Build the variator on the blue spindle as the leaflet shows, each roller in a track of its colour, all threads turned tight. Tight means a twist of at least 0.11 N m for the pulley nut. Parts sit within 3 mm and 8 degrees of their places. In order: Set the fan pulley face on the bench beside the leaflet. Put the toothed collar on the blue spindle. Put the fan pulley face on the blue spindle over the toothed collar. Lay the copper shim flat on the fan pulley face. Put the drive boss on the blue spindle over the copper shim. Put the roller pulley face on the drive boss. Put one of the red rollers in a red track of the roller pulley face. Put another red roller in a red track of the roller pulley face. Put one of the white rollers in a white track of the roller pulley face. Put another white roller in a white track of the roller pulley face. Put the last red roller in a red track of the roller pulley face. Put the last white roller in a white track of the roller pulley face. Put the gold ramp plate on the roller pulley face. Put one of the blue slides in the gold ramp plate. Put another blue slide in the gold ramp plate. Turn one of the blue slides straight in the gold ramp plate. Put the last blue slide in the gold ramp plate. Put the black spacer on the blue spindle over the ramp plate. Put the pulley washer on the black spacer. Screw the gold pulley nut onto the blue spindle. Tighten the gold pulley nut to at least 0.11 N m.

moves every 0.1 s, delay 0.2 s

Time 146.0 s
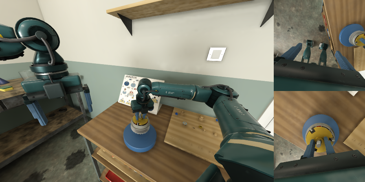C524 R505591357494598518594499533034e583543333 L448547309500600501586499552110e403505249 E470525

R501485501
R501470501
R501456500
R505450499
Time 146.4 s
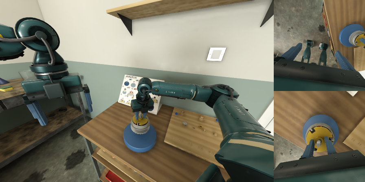C524 R505589357494598518594499533034e583542333 L448547309500600501586499552110e403505249 E470525

R519458497500499500500
R535473494499499500500
R547495492498499499500
R551512491498498499500
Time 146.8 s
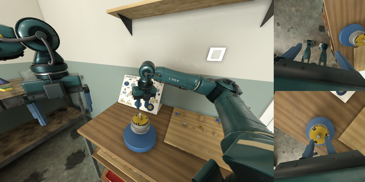C524 R509571357494598518594500533034e584537332 L448547309500600501586499552110e403505249 E470525

R552521491497498499500
R553521491
R553521491498499499500
R553521491498498499500
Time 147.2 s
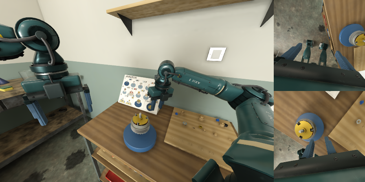C524 R529573354495599515593500536034e601540321 L448547309500600501586499552110e403505249 E470525

R552521491498498499500
R552521491498498500500
R552520491498499500500e521508454 Le500500500
R553520492498499499500
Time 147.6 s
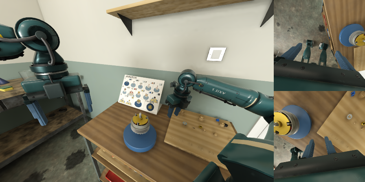C524 R551581350495599512593500538034e616544303 L448547309500600501586499552110e403505249 E470525

R552520492498499499500
R553521492498498499500
R553521492499498499500e507504463
R553520492499499499500
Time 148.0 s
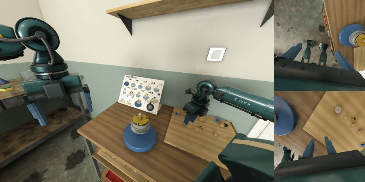C524 R573590347496600509592500540034e624547285 L448547309500600501586499552110e403505249 E470525

R553520492499499499500
R553521491498498498500
R553521491498498498500e501501479
R553521491e500503484
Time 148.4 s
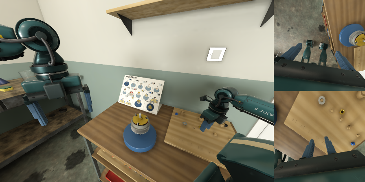C524 R595598344497600506591500542034e626548270 L448547309500600501586499552110e403505249 E470525

R553520492499499499500e500502487
R553520492498498498500e500500493
R553520492e500501498
R549519492499499499500e500502501
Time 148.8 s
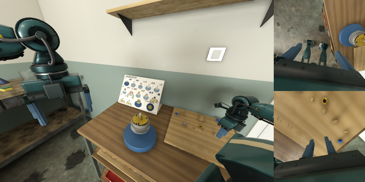C524 R618607341498600504590500544034e627548263 L448547309500600501586499552110e403505249 E470525

R538517494499499499500e500503503
R524514496e500503504
R511508499e500503503
R503503500
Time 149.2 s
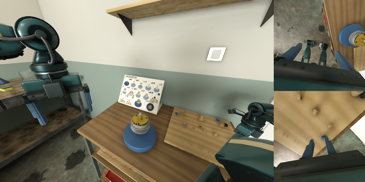C524 R637614338499600501589501546034e627548263 L448547309500600501586499552110e403505249 E470525

hold
hold
hold
R500500500500500500488
